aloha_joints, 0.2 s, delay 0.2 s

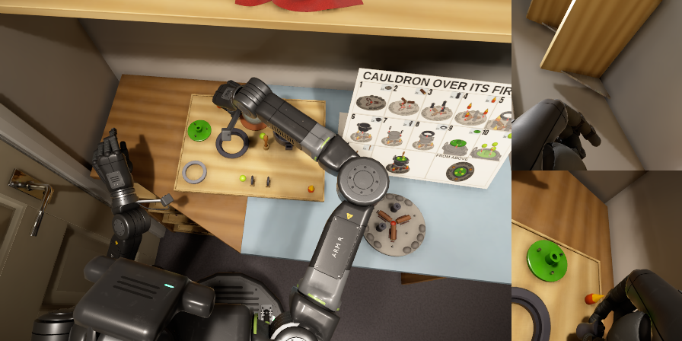R joints 112 28 -101 79 93 -49 -9, 644 -73 84, 21 -13 -97, 55 84 0, 2, tips 15 35 124, 16 59 125, 6 44 64, -10 42 57, -22 41 51. L joints 17 14 -21 134 -59 -47 53, 522 214 154, 94 26 -24, -23 -9 -97, 22, tips 15 -21 124, 15 -72 125, 7 -43 74, -10 -40 66, -22 -39 60. Torso joints 187. Base. Camera 120 -179 927, 37 4 -93, 1 -100 -4
[0.296, 0.250, -0.364, 2.331, -1.025, -0.823, 0.919, 0.23, 0.015, -0.021, 0.124, 0.015, -0.072, 0.125, 0.007, -0.043, 0.074, -0.010, -0.040, 0.066, -0.022, -0.039, 0.060, 1.962, 0.492, -1.759, 1.381, 1.630, -0.861, -0.150, 0.02, 0.015, 0.035, 0.124, 0.016, 0.059, 0.125, 0.006, 0.044, 0.064, -0.010, 0.042, 0.057, -0.022, 0.041, 0.051, 0.187, 0.000, 0.000, 0.000]

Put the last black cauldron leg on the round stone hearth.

[0.297, 0.250, -0.364, 2.331, -1.023, -0.824, 0.917, 0.23, 0.015, -0.022, 0.124, 0.015, -0.072, 0.125, 0.007, -0.043, 0.074, -0.010, -0.040, 0.065, -0.021, -0.039, 0.059, 2.099, 0.679, -1.782, 1.632, 1.525, -0.963, 0.137, 0.00, 0.017, 0.048, 0.119, 0.018, 0.045, 0.120, 0.006, 0.045, 0.063, -0.010, 0.043, 0.056, -0.021, 0.041, 0.051, 0.186, 0.000, 0.000, 0.000]
